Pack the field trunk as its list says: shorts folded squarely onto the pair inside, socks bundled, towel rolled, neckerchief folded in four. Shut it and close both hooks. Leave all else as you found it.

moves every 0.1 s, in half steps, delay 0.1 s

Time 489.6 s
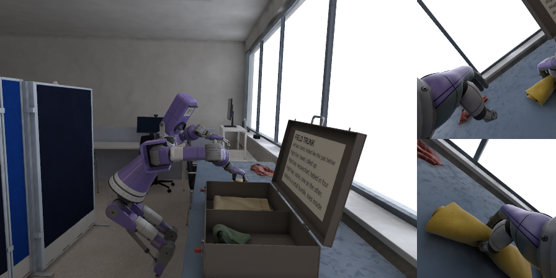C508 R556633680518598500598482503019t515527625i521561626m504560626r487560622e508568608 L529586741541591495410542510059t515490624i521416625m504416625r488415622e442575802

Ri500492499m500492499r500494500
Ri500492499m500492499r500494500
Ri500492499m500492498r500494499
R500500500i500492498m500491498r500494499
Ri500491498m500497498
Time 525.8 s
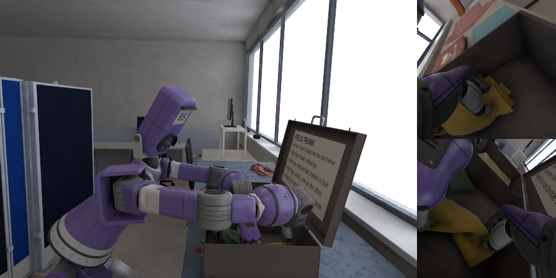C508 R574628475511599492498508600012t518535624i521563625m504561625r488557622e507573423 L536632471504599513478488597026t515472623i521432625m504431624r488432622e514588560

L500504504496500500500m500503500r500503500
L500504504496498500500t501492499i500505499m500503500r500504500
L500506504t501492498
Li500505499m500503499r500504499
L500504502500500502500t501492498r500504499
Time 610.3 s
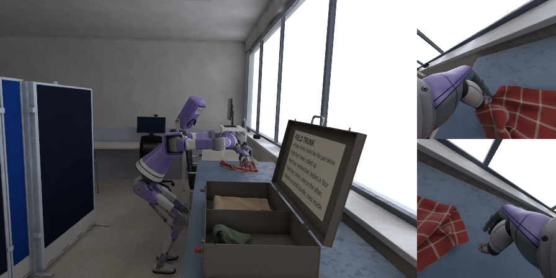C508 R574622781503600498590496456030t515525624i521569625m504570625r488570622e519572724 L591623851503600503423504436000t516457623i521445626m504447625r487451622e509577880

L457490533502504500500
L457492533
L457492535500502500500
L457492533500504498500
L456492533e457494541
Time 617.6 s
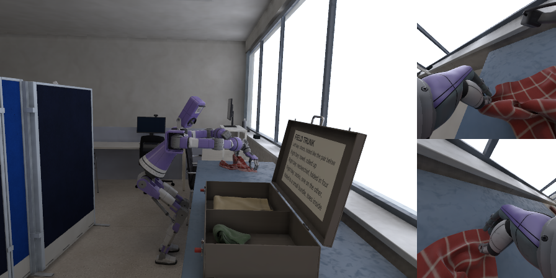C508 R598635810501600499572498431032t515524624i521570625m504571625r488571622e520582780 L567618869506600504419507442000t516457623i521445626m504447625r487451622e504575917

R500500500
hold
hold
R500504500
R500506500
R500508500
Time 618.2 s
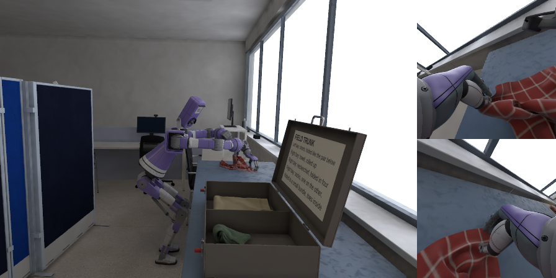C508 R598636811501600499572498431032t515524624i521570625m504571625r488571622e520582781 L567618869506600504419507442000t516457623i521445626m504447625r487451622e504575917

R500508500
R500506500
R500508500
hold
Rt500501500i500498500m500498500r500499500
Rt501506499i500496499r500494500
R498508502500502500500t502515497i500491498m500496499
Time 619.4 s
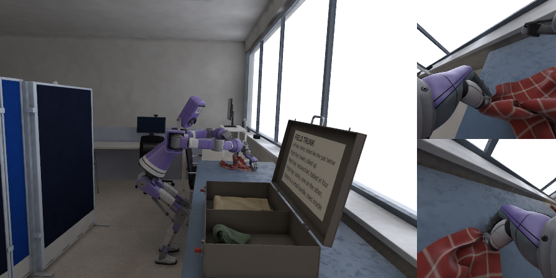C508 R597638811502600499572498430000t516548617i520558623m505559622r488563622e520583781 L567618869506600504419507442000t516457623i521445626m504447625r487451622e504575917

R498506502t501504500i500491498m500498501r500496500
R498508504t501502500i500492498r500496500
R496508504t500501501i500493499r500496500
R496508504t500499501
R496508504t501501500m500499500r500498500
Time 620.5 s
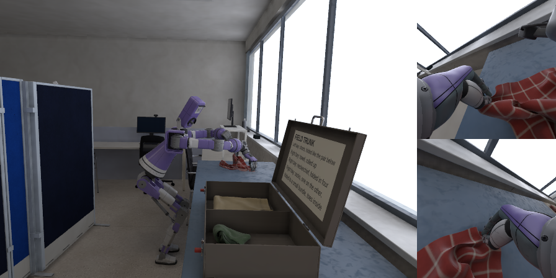C508 R596638812502600499572498430000t515543622i521555624m504556624r488554622e520583780 L567618869506600504419507442000t516457623i521445626m504447625r487451622e504575917

Rt500496502i500500501
Rr500498499
Rt500497501m500500501
Rr500499500
Rr500499500
Rt501501500i500499500m500499500
R500508500t501506499i500497499m500498500
Rt501509497i500495498m500497499
R500504500t501509497r500499500
R498500502i499495498m500498499
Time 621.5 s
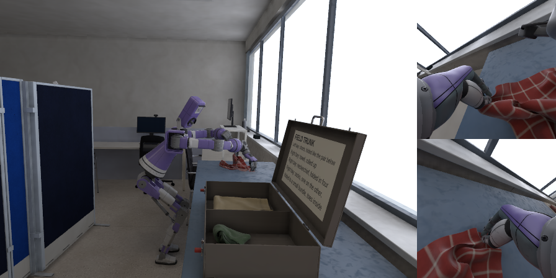C508 R596638812502600499572498430000t515544623i521552624m504554624r488551621e520583780 L567618869506600504419507442000t516457623i521445626m504447625r487451622e504575917

R500494502r500499500
R500484500
R500474500
R500474498
Rt501499502i501498501m500498502r500497500
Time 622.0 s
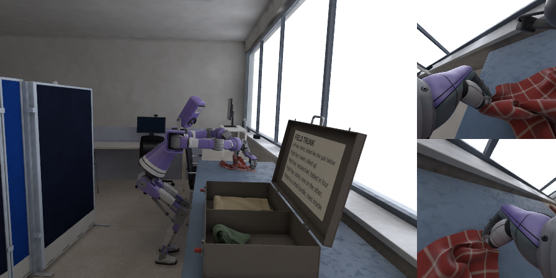C508 R596634812502600499572498430000t514544622i520553624m504553624r488550621e520582780 L567618869506600504419507442000t516457623i521445626m504447625r487451622e504575917

Rr500501500
Rt501497501i500499500m500502501
R498498500t501501499m500501499 L502500500
R494492498500496500500t500495500i500505500m500507500r499508501 L510502503
R488482493500490500500t500485501i500515501m500514501r500515501 L522502508
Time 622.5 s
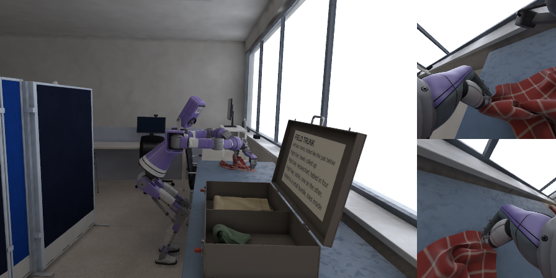C508 R596633812501600499572498431000t515542624i521553625m504553625r488551621e520581780 L568618869506600504419507442000t516457623i521445626m504447625r487451622e504575917

R483472487500486500500t500479500i500518500m500515500r500518500 L535504511
R477464484500482502500t500482500i500516500m500514500r501512499 L545504513500500498500
R471458484502478502500m500510500r500510499 L553506516
R467454482502476502500r500507500 L557508518500502498500
R465454479500476502500 L557512516
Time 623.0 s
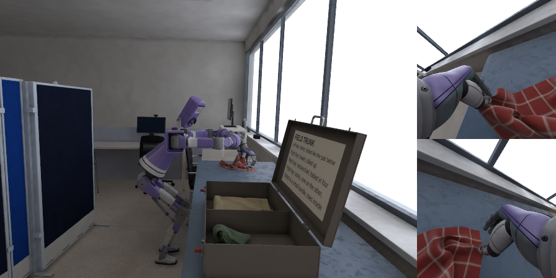C508 R590624809501600500582499443038t515520624i521573626m504573626r488571621e520577767 L579619873506600504419507442000t516457623i521445626m504447625r487451622e506576915

R465456481500474502500 L557514516502502498500e514502479
R463458481502474504500t500495500i500506500m500506500r500506500 L557516514e514502477
R461462481502474506500t500489500i500511500m500511500r500511500e484476447 L553518512500500496500e514506477
R463464483502476506500t500486500i500514500m500514500r500514500 L549524510500502496500
R461466485501476508500 L549528510
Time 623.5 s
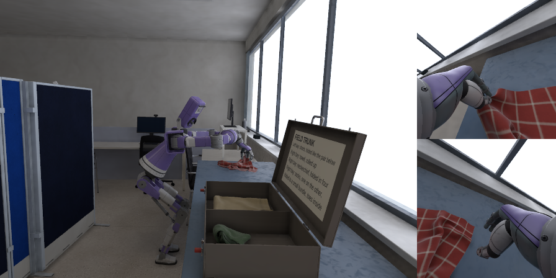C508 R580613804499600500593501464055t515512625i521582626m504582626r487582622e517572750 L593623876507600505418509443000t516457623i521445626m504447625r487451622e510577908

R459468485501476508500 L548530507
R461470483502476506500 L544528505
R465474485502478506500 L540526505502502496500
R471478488502482506500 L532520504
R478484492502488504500 L524516504
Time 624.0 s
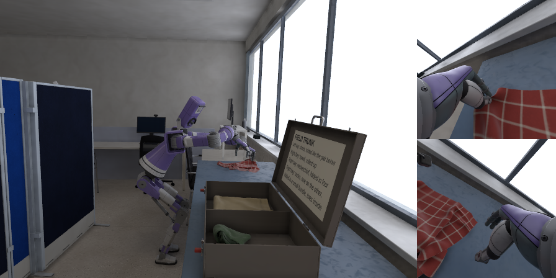C508 R570605800493600501599507484070t515504624i521589626m504589626r487590622e512568739 L605630878508599506417510445000t516457623i521445626m504447625r487451622e514581900

R486490495500492502500 L516510501
R494496498500496502500 L508506501
R498498500
hold
hold
R508508503500502500500t500503500i500499500m500497500r500497500
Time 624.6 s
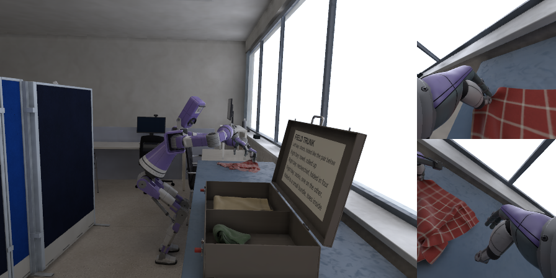C508 R567603799492600501599508489070t515504624i521589626m504589626r487590622e510568736 L608632878509599506417511445000t516457623i521445626m504447625r487451622e515583896

R516516507500506498500i500501500m500499500
R525526512498510496500t501508500i500498500m500498500r500497500
R531532514498514496500t500502500i500497500m500498500e514508527
R537540517498516496500t500503500i500499500e517510535
R541544519498516494500t500498500i500499500e517514537
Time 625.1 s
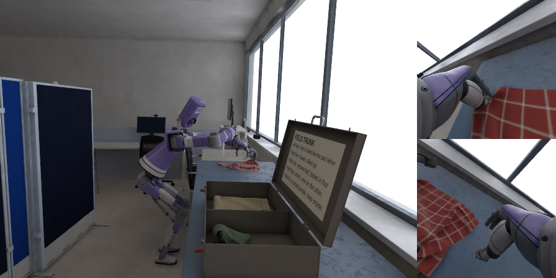C508 R572608801494600501598506482062t515510624i521587626m504587626r488587622e513569740 L608632879509599506417511445000t516457623i521445626m504447625r487451622e515583896

R541546519499518492500
R541544519501520492500
R539546519500516494500
R537548519498514496500
R535552519498512496500
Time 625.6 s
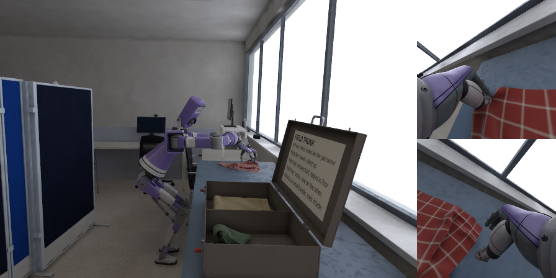C508 R583620806499600501594501467063t515508624i521586626m504586626r488586622e517575751 L608632879509599506417511445000t516457623i521445626m504447625r487451622e515583896

R531554516498510496500
R519552511500508496500
R510546507500504498500
R504534502e500512506
R502524500e500504502
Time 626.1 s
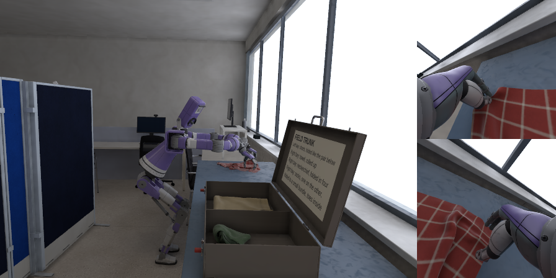C508 R589633810501600500591499459063t515508624i521586626m504586626r488586622e519582760 L608632879509599506417511445000t516457623i521445626m504447625r487451622e515583896

R500512500 L500500500
hold
hold
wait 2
R500502500
R500506500
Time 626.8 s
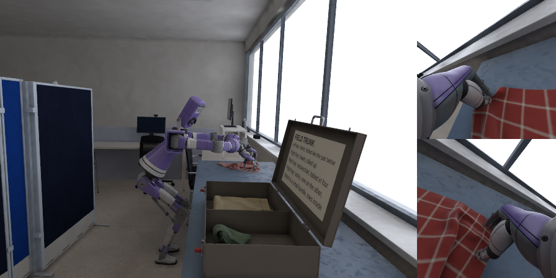C508 R590636810501600499591499459063t515508624i521586626m504586626r488586622e519583760 L608632878509599506417511445000t516457623i521445626m504447625r487451622e515583896

R500508500
R502506500
R502506500
R500508500
hold
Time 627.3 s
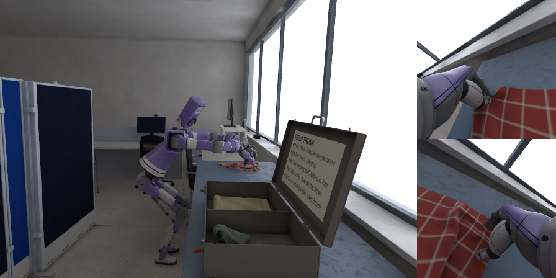C508 R590637810501600500591499459063t515508624i521586626m504586626r488586622e519583761 L608632879509599506417511445000t516457623i521445626m504447625r487451622e515583896

R500510500t500501500i500499500m500499500r500499500
R498508500t500505500r500495500
R496508502t501513500i500494500m500496500
R496508502t502525497i499488499m501492499r500496500
R496508500t503535493i499481498m501488498r500497500
R498508500i499483497m500488498r500493500
R496506502t501513496i500489498m500491499r500491500
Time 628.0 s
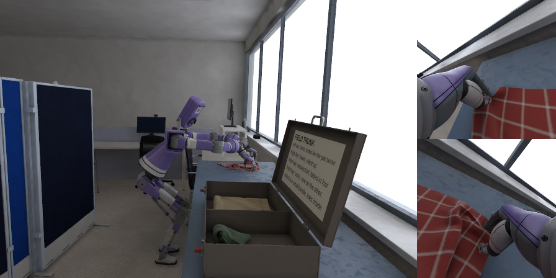C508 R589638810501600500591499459031t516530622i521575625m504578624r488581622e519584760 L608632879509599506417511445000t516457623i521445626m504447625r487451622e515583896

Rt499496501i500499500m500498500r500495500
R496504502t498484505i501506501m500502501r500498500
R496504502t498474506i501513502m500508502r500505500
R496504502t499483504i501508502m500503502r499500500
R496504500t499485503i500509502m500505502r500502500
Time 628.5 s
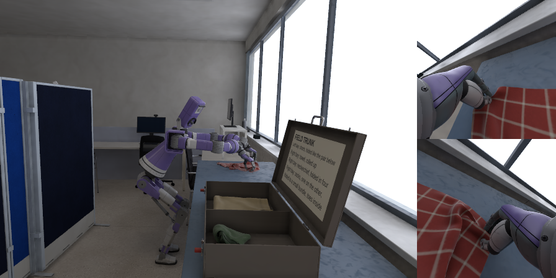C508 R588638811502600500591498459026t516530622i521570624m504573624r488575622e519584760 L608632878509599506417511445000t516457623i521445626m504447625r487451622e515583896

R494506500i500501501m500501501r500499500
R494508502t500491501
Rt500494500i500496499m500498500r500498500
R496508504m500497500
R494508504t500501501i500496500m500496500r500497500
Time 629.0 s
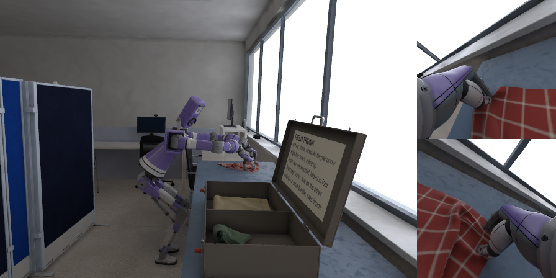C508 R587637811501600500591499459043t515518624i521575626m504576626r487575622e519584760 L608632878509599506417511445000t516457623i521445626m504447625r487451622e515583896

Rt501507499m500498499r500495500
R496508502t502521496i500490498m500495498r500495500
R496508502t503535489i499481495m500490497r500495500
Rt503534488i499480494m500489497r500496500
R496504502t502520492m500491498r500495500
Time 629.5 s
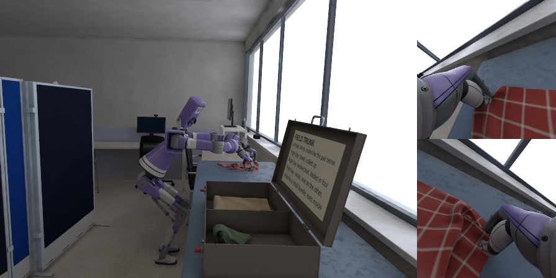C508 R586638811501600500591499459014t516537621i521563623m504569624r487569622e519584760 L608632878509599506417511445000t516457623i521445626m504447625r487451622e515583896

R496504502t501506499i500493499m500495500r500494500
R496504502t500500501i500495500m500498501r500494500
R496506502t500498502i500496500
R496508502t499495502i500499500m500501501r500499500
R496508502t499489503i500503501m500502501r500503500
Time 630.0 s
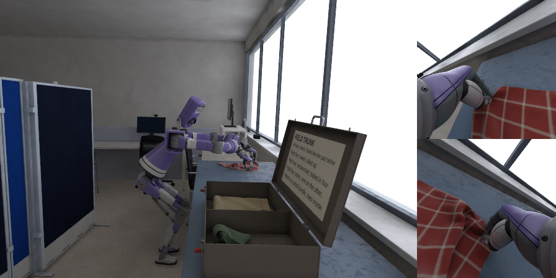C508 R586638812502600499591498459001t517544620i521559624m504561624r487561622e519584759 L608632878509599506417511445000t516457623i521445626m504447625r487451622e515583896

R496508502t499486504i500507502m500504502r500505500
Rt499488503
Rt499491503i501508502m500504502
Rt499491502i501506501
Rt499492502i501505501m500503501
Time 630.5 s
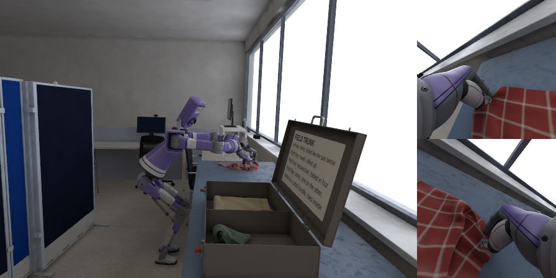C508 R585637812502600500591498459016t515533623i521563625m504564625r487565622e519584759 L608632879509599506417511445000t516457623i521445626m504447625r487451622e515583896

Rt499491502
R498512500t499491501
hold
Rt499491501
Ri500501500
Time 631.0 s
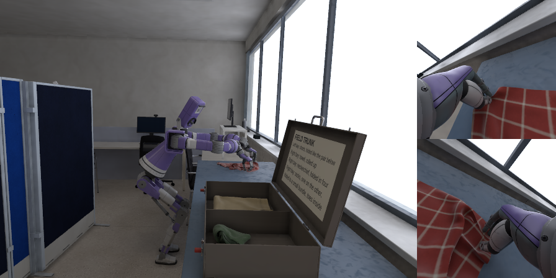C508 R585637812502600500591498459024t515528624i521567626m504566625r487566622e519584759 L608632878509599506417511445000t516457623i521445626m504447625r487451622e515583896

Rt500494501i499500500
Ri500499500
Rt500497501r500499500
Rt501504499i500496499m500498499r500495500
R500510498t501510498i500493498m500497499
Rt501512497i499492498m500496499
R504508496
Rt501506499m500498500r500498500
R502504498i500498500m500498500r500498500
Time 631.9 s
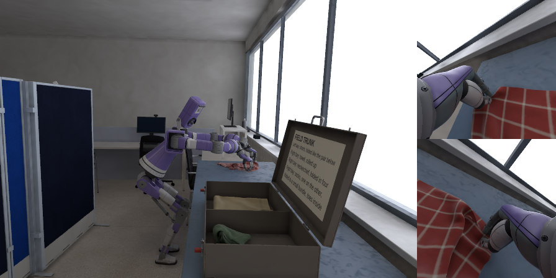C508 R586638812501600500591499459007t516538622i520559624m504562624r487561622e519584759 L608632878509599506417511445000t516457623i521445626m504447625r487451622e515583896

Rt500503500r500498500
R502504500t500503499i500498500m500498500r500498500
R502500500i500498500m500498500r500497500
R500494500t500503499i500498500
R500484500
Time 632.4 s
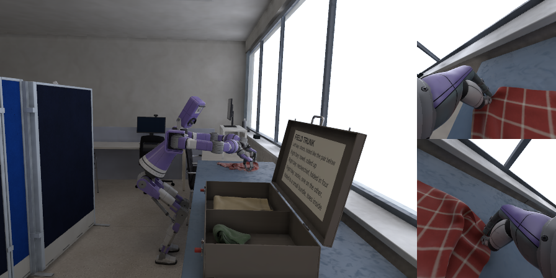C508 R586638811501600499591499459001t516541621i520556624m504559624r487557622e519584760 L608632878509599506417511445000t516457623i521445626m504447625r487451622e515583896

R500472500i500497499m500499500r500499500
R500472500t500503499m500498500r500499500
hold
Rt500504499r500499500
Ri500496499r500499500
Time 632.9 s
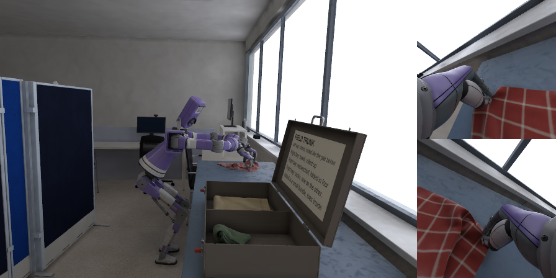C508 R586633811501600499591499459000t516542621i521556624m504557624r487555622e519582759 L608632879509599506417511445000t516457623i521445626m504447625r487451622e515583896

R500500500
Rm500499500r500499500
Rt500504499
R502496500500500498500t500505499i500495499 L500494500t501490496i500509497m501503499
R508486499498498496500t500506498m500498499r500499500 L500484498502502496500t501489496
R514472495497496492500i500494498m500498500 L502468498505504492500r500501500
R521458493495494486500t501507498r500498500 L502454498505506490500e495476516
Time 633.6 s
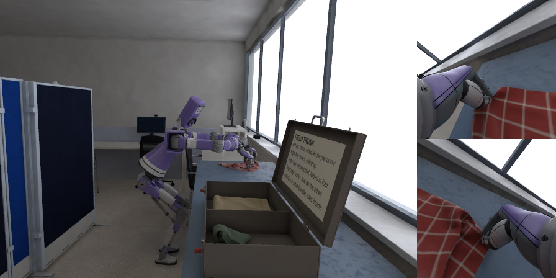C508 R587631811503600499592497460000t516542622i521556625m504555624r487553622e519581759 L608630878511599507417513446000t516457623i522446626m504447625r487451622e515582897

R527446490495492484500i499494498m500498500r500499500 L502440496507508486500e493470520
R531440490493490481500 L502432496509510485500e490470521
R533436488493490479500t501507497i499493498m500497499r500499500 L502428496509510485500e491472519
R533436490493490479500t501508497 L502426498509510485500e489470519
R531436490493490479500i500492497 L502428498509510485500
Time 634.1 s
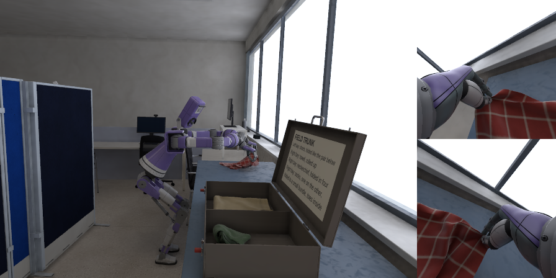C508 R595616808519598494593480468000t516542622i521556625m504554624r487552622e519575757 L609613878524596513416527454000t516457623i522446626m504447625r487451622e513575902

R533434488493490479500 L502426496507510484500
R531436488493492481500e496472494 L502426496507508484500
R529434488495492482500e496470494 L504426496507508484500
R525432490495490480500e493476485 L504426498507508482500
R523430488496490478500e491480481 L502424498507510480500
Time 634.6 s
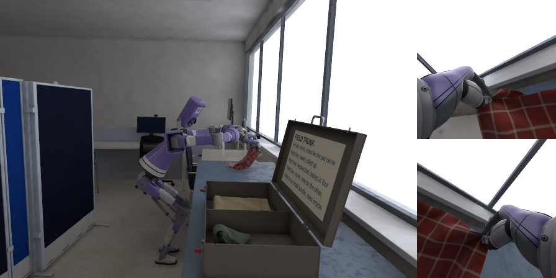C508 R604598805537593491590462478000t516542622i521556625m504554624r487551622e518568755 L610593877539591517417543463000t516457623i522446626m504447625r487452622e511569905

R521434489498490478500e491482481 L502428496508510478500
R521432487498490478500e491482481 L502428496508510478500
R519434487498490478500e491484481 L502430496505508480500
R519432489498490478500e491484483 L502426496505508482500
R519432487497490480500e495484490 L504426496505508482500
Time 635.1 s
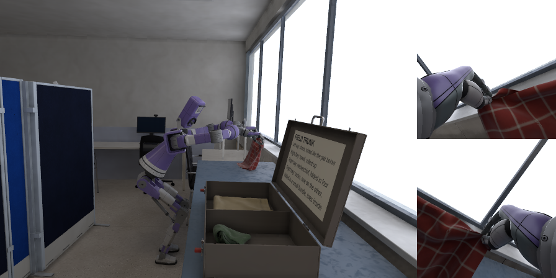C508 R610580802555583493582444487000t516542622i521555625m504554624r487551622e516563751 L612573876557580518424559473000t516457624i522446626m504447625r487452622e508563909

R519432487497492480500e493484489 L504428498505508482500
R521432487499492480500 L504428498507510480500
R521432487499490480500 L502426498507510480500e494480504
R519436489497490480500 L502432498505508482500e494480502
R515444491497492482500 L502440498505506484500e494480500
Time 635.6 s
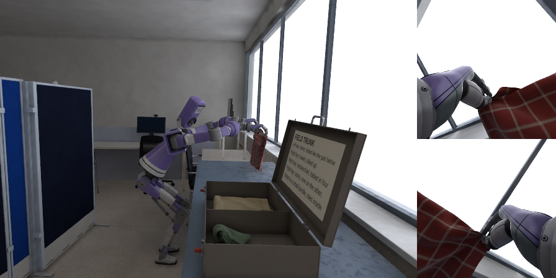C508 R616561799570572496571430495000t516542622i521555625m504554624r487551622e514559748 L613553875570569517433573483000t516457624i522446625m504447625r487452622e506558910

R513456493499494486500 L504454498503506486500
R510468495499496490500 L502466498503504490500
R506482496 L502480500502502494500
R502492498500498496500 L500492500
L500498500
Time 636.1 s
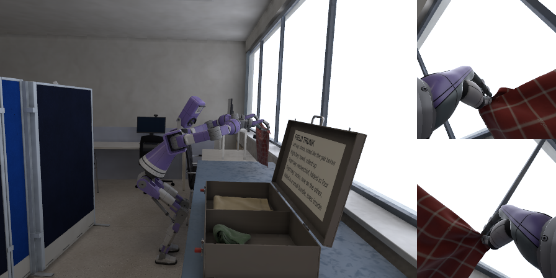C508 R619552798576565498565424499000t516542622i521555625m504554624r487551622e513557748 L614543875577562516440579487000t515457624i522446625m504447625r487452622e505555909

R500502500500500500500 Li499508497
hold
R500500500
hold
hold
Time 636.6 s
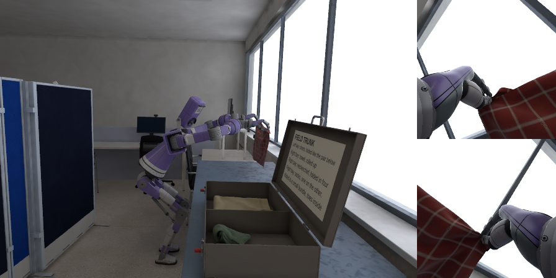C508 R619552798577564499564423499000t516542622i521555625m504554624r487551622e513557747 L614543875577562516440579487000t515458624i522446625m504447625r487452622e505555909

hold
hold
hold
hold
hold
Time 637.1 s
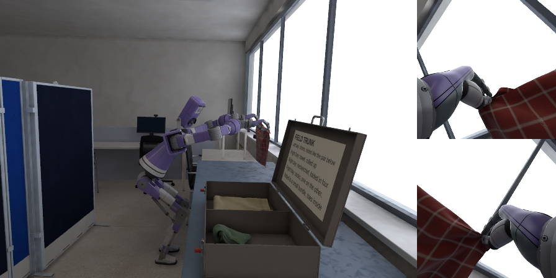C508 R619552798577564499564423499000t516542622i521555625m504554624r487551622e513557747 L614543875577562516440579487000t515457624i522446625m504447625r487452622e505555909

hold
hold
hold
hold
hold
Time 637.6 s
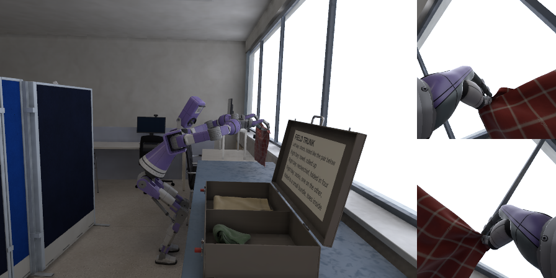C508 R619552798577564499564423499000t516542622i521555625m504554624r487551622e513557747 L614543875577562516440579487000t515457624i522446625m504447625r487452622e505555909

hold
hold
hold
hold
hold
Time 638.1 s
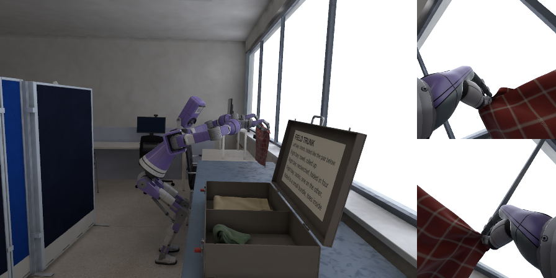C508 R619552798577564499564423499000t516542622i521555625m504554624r487551622e513557747 L614543875577562516440579487000t515457624i522446625m504447625r487452622e505555909

hold
hold
hold
hold
hold
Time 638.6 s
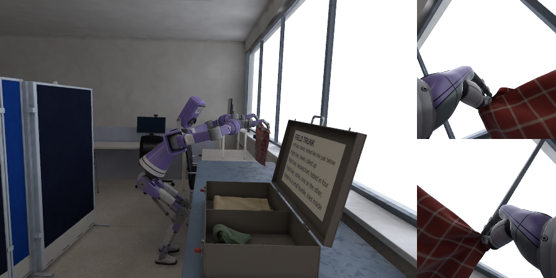C508 R619552798577564499564423499000t516542622i521555625m504554624r487551622e513557747 L614543875577562516440579487000t515457624i522446625m504447625r487452622e505555909

hold
hold
hold
hold
hold
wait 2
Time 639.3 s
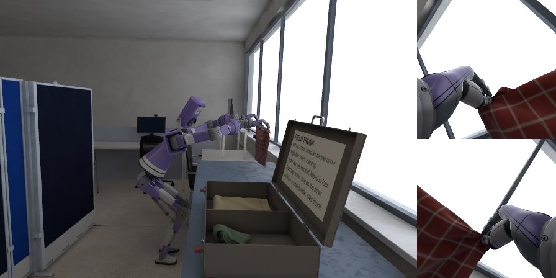C508 R619552798577564499564423499000t516542622i521555625m504554624r487551622e513557747 L614543875577562516440579487000t515457624i522446625m504447625r487452622e505555909

hold
R510502501 L510502501
R520504501500500498500 L520504503500500498500
R534508502500500496500 L534508504500500496500
R542510501500500494500 L542510505500500494500
R550514502501500492500 L550512506501500492500
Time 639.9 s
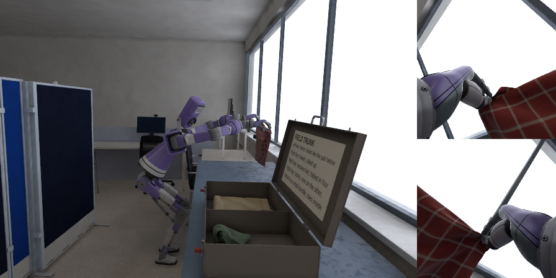C508 R623552798577563499563423499000t516542622i521555625m504554624r487551622e514558750 L618544876578561516441580487000t515458624i522446625m504447625r487452622e507556907

R548518499501502492500e515512543 L548518505503500492500
R530534500500502498500 L528534504502500498500
R502544498500500504500 L502546502500500504500
R480550499500500506500 L480548499498500506500e488512527
R468544496500500506500 L468546498498500506500
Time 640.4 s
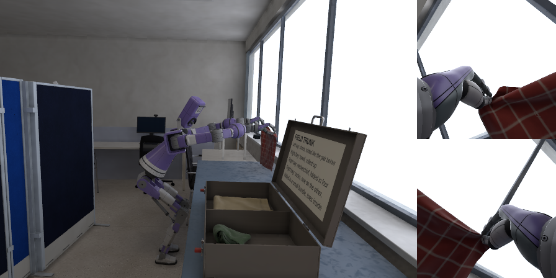C508 R632560798579562498561421499000t516542622i521555625m504554624r487551622e517563757 L626551877579559517442581488000t515458624i522446625m504447625r487452622e510561903

R462542495499500510500 L460542499497500510500
R458540495501500514500 L458540499497500514500
R456538497501498516500 L458536497497500514500
R456536497499498516500e487496465 L456536497497500514500
R456536497499500516500e486494469 L454536497497500514500
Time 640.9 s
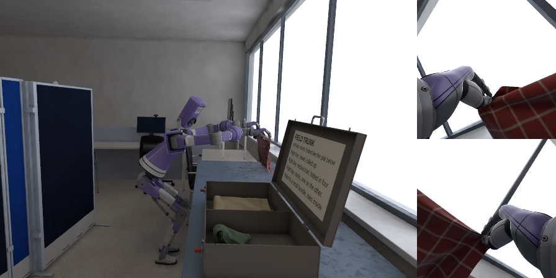C508 R622571797573569499569427499000t516542622i521555625m504554624r487551622e515566746 L616562876574566515436575486000t515457624i522446625m504447625r487452622e506564912

R454534497501500514500 L454534497497500514500
R454536497501500514500 L456536497497500514500
R456536495499500516500 L456536497497500514500
R456536497499498516500 L454536497499500514500e482500521
R454534497501498514500 L454536497497500514500e482500521
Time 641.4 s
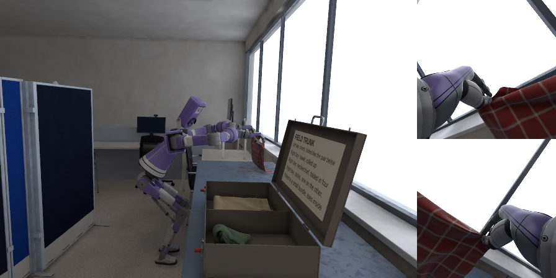C508 R609581796563577499577437499000t516542622i521555625m504554624r487551622e511566739 L604572875566574513427567484000t515457624i522446625m504447625r487452622e502566918

R454536495501500514500 L454534497497500514500e483500519
R456536497499500516500 L456538497497500514500
R458536497499498516500 L456536499497500516500
R458534497499498516500e489498483 L458536497497502516500
R458538497501498516500e489498483 L458538497497502516500
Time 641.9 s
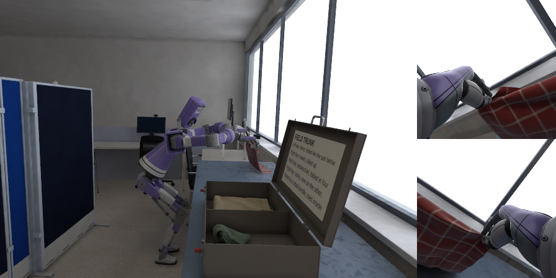C508 R597590795553585500585447500000t516542622i521555625m504554624r487551622e508568732 L591582874556582511420557483000t515457623i522446626m504447625r487452622e497566924

R458538497501498516500 L458538497497502516500
R458540495499500518500 L456538499499502516500
R458536497499500518500 L456534497499502516500
R460536497499498518500 L458538497497502518500
R460538497499498518500 L460538497497502518500e487500513
